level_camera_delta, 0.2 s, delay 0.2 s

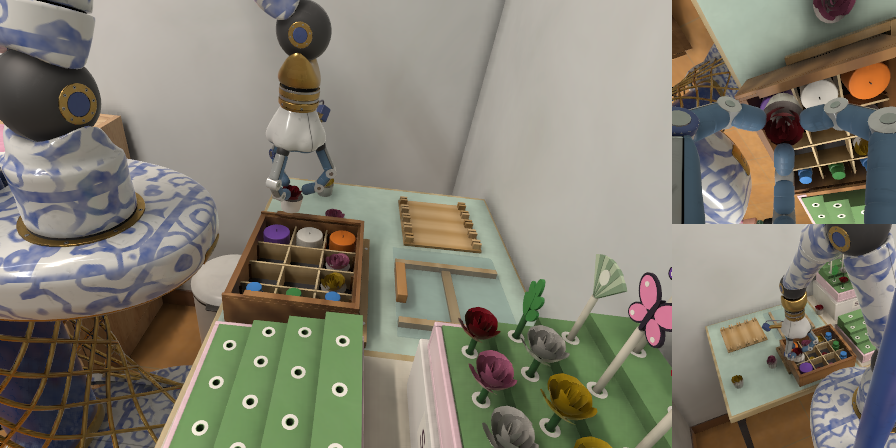R -49 333 590, -5 100 1, 58 4 -81, 31, tips 0 -25 132, 20 11 133, -20 12 132. Base. Camera 1247, 4 55 83, 100 -8 0

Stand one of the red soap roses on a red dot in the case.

R476510431497520504485t500504498i494497496m506496497 B500500500
